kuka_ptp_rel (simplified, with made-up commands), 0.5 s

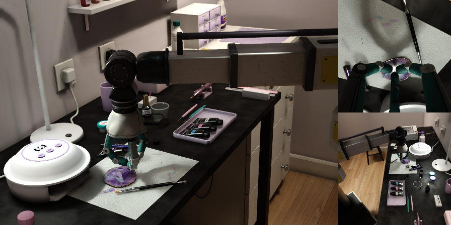R joints -73 137 115 0 -90 -52, 253 662 32, 0 0 -100, -57 82 0, 8, tips 0 -14 133, 10 6 132, -10 6 132. Torso joints 548. Camera -728 805 604, 89 -22 -41, -26 -96 -4

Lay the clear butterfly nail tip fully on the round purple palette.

GRIP(6.7)
SET_torso({t1 -22.9})
